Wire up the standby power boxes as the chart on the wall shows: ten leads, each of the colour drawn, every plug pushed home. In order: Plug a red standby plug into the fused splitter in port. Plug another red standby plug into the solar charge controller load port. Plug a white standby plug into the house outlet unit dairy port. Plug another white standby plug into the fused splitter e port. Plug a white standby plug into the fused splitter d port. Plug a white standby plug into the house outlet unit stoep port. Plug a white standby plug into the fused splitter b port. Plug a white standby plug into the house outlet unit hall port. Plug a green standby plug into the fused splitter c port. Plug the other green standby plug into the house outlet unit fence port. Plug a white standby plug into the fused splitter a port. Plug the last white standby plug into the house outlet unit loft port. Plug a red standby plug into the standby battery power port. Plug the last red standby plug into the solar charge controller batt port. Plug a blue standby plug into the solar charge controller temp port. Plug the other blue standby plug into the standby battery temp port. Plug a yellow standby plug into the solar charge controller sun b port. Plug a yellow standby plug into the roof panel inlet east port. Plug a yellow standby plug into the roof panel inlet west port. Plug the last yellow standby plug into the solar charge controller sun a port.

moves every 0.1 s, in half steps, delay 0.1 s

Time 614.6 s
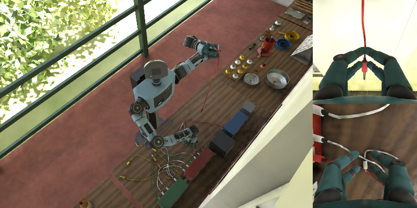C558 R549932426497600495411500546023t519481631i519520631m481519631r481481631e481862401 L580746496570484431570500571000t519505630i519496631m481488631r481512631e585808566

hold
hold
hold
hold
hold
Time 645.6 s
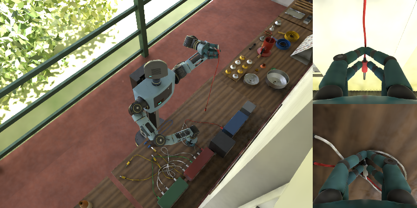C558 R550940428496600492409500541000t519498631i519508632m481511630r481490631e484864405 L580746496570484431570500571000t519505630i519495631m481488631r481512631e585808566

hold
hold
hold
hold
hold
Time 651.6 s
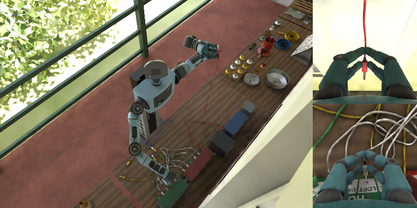C558 R498932352488598513575500566000t519496631i519509631m481512631r481489631e445856388 L580746496570484431570500571000t519505630i519495631m481488631r481512631e585808566

Ri500496498
hold
hold
hold
Rt500502499
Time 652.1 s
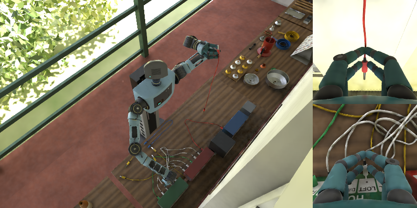C558 R498932352488599512575500566000t519496631i519509631m481512631r481489631e445856388 L580746496570484431570500571000t519505630i519495631m481488631r481512631e585808566

hold
hold
hold
hold
hold
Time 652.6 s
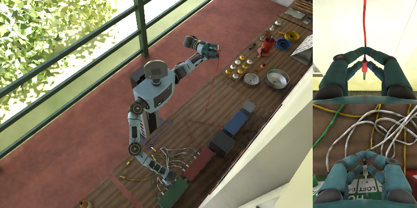C558 R498932352488599512575500566000t519496630i519509631m481512631r481489631e445856388 L580746496570484431570500571000t519505630i519495631m481488631r481512631e585808566

hold
Rt500501499
hold
hold
Rt500502499
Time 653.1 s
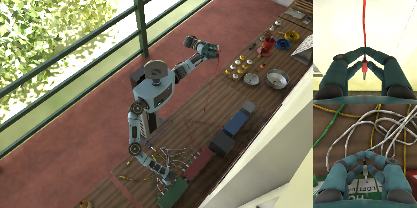C558 R498932352488599512575500566000t519496630i519509631m481512631r481489631e445856388 L580746496570484431570500571000t519505630i519495631m481488631r481512631e585808566

hold
hold
hold
hold
hold
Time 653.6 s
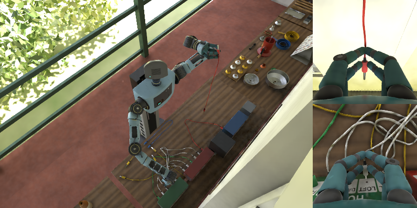C558 R498932352488599512575500566000t519496630i519509631m481512631r481489631e445856388 L580746496570484431570500571000t519505630i519495631m481488631r481512631e585808566

hold
hold
hold
hold
hold
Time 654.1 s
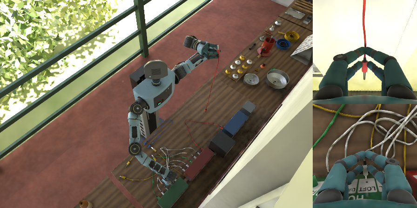C558 R498932352488599512575500566000t519496630i519509631m481512631r481489631e445856388 L580746496570484431570500571000t519505630i519495631m481488631r481512631e585808566

hold
hold
hold
hold
hold
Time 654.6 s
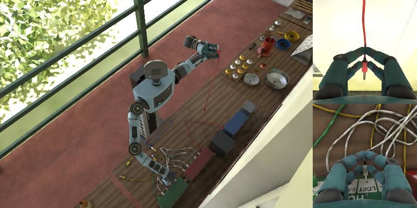C558 R498932352488599512575500566000t519496630i519509631m481512631r481489631e445856388 L580746496570484431570500571000t519505630i519495631m481488631r481512631e585808566

hold
hold
hold
hold
hold
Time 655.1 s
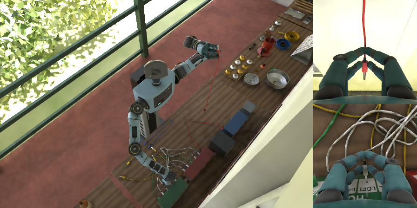C558 R498932352488599512575500566000t519496630i519509631m481512631r481489631e445856388 L580746496570484431570500571000t519505630i519495631m481488631r481512631e585808566

hold
hold
hold
hold
hold
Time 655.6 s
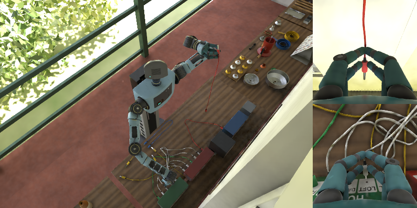C558 R498932352488599512575500566000t519496630i519509631m481512631r481489631e445856388 L580746496570484431570500571000t519505630i519495631m481488631r481512631e585808566

hold
hold
hold
hold
hold
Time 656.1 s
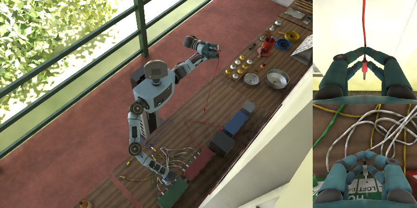C558 R498932352488599512575500566000t519496630i519509631m481512631r481489631e445856388 L580746496570484431570500571000t519505630i519495631m481488631r481512631e585808566

hold
hold
hold
hold
hold
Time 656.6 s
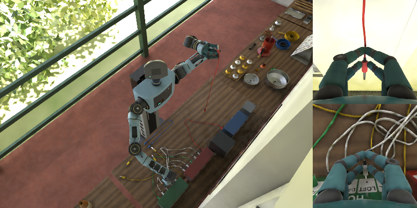C558 R498932352488599512575500566000t519496630i519509631m481512631r481489631e445856388 L580746496570484431570500571000t519505630i519495631m481488631r481512631e585808566

hold
hold
hold
hold
R497498502
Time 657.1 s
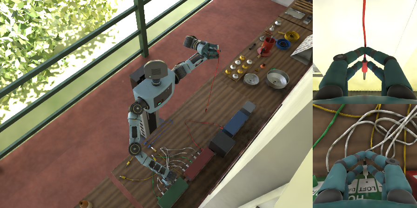C558 R498932352488599512575500566000t519496630i519509631m481512631r481489631e445856388 L580746496570484431570500571000t519505630i519495631m481488631r481512631e585808566

R492500506
R482502509499498498500
R471506515498496497500
R460510520496494493500
R458518523494492492500
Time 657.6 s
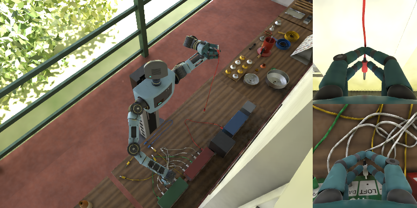C558 R496933353489599512574500567000t519496630i519509631m481512631r481489631e441856388 L580746496570484431570500571000t519505630i519495631m481488631r481512631e585808566

R462524523493490493500
R472530519494492494500
R483530514497494495500
R491524508498496497500t500505497i500491496m500491496r500509496
R494518506t500513494i500481490m500481491r500519491e499496498
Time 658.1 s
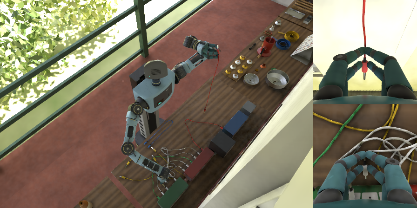C558 R490938357493600507571500571000t519496630i519509631m481512631r481489631e432856389 L580746496570484431570500571000t519505630i519495631m481488631r481512631e585808566

Rt500518490i500473484m500474485r500526485e502498499
Rt500518491i500473484m500474486
Rm500475486
Rt500517491i500472484
Rt500518491
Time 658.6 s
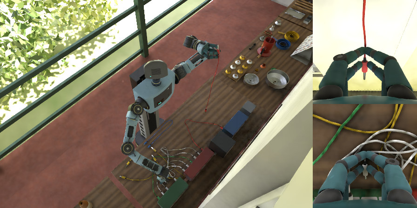C558 R489940357494600506570500571000t519498630i519508630m481511630r481490630e431856389 L580746496570484431570500571000t519505630i519495631m481488631r481512631e585808566

hold
Rt500518490i500471483
hold
Rt500518490i500470483
hold
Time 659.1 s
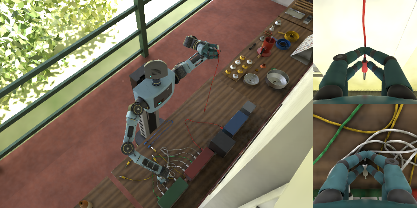C558 R489940357494600506570500571000t519499630i519509631m481511630r481490630e431856389 L580746496570484431570500571000t519505630i519495631m481488631r481512631e585808566

hold
Rt500519489i500470482
hold
hold
hold
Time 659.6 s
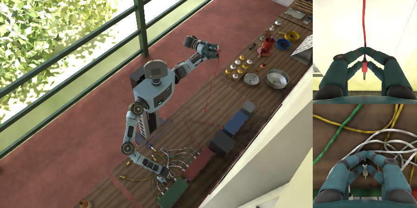C558 R489940357494600506570500571000t519499631i519508632m481511630r481490630e431856389 L580746496570484431570500571000t519505630i519495631m481488631r481512631e585808566

hold
hold
hold
hold
hold
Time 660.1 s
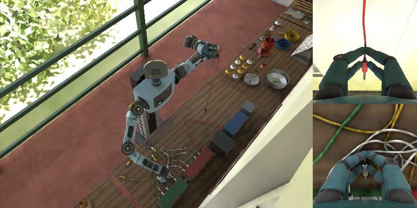C558 R489940357494600506570500571000t519499631i519508632m481511630r481490630e431856389 L580746496570484431570500571000t519505630i519495631m481488631r481512631e585808566

hold
hold
hold
hold
hold
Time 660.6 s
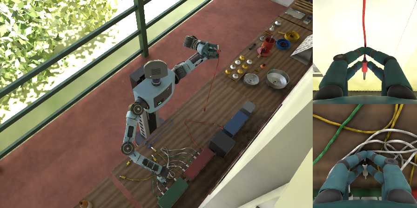C558 R489940357494600506570500571000t519499631i519508632m481511630r481490630e431856389 L580746496570484431570500571000t519505630i519495631m481488631r481512631e585808566

hold
hold
hold
hold
hold
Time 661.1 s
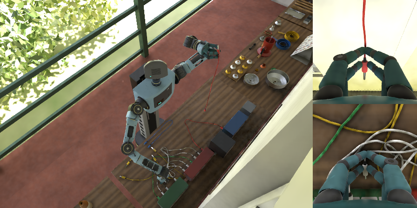C558 R489940357494600506570500571000t519499631i519508632m481511630r481490630e431856389 L580746496570484431570500571000t519505630i519495631m481488631r481512631e585808566

hold
hold
hold
hold
hold
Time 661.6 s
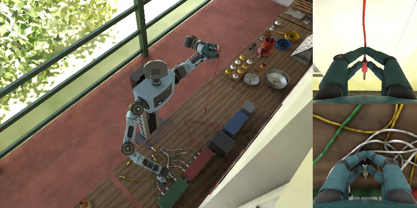C558 R489940357494600506570500571000t519499631i519508632m481511630r481490630e431856389 L580746496570484431570500571000t519505630i519495631m481488631r481512631e585808566

hold
hold
hold
hold
hold
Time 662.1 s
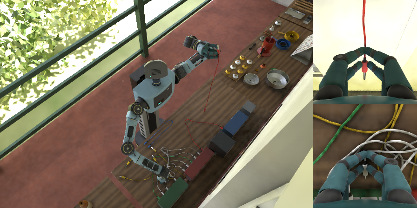C558 R489940357494600506570500571000t519499631i519508632m481511630r481490630e431856389 L580746496570484431570500571000t519505630i519495631m481488631r481512631e585808566

hold
hold
hold
hold
hold
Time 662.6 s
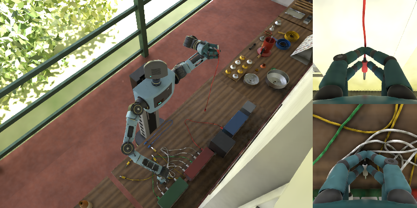C558 R489940357494600506570500571000t519499631i519508632m481511630r481490630e431856389 L580746496570484431570500571000t519505630i519495631m481488631r481512631e585808566

hold
hold
hold
hold
hold
hold
